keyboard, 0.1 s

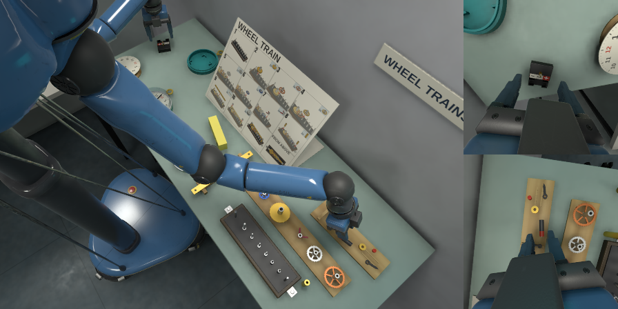R 315 872 220, 34 92 -21, -54 0 -84, 30. L -306 889 1040, 0 100 0, -98 0 -21, 76. Base. Camera 955, -1 88 47, 100 1 0

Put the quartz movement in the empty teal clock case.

R> d5 f7 s5 e2 l1
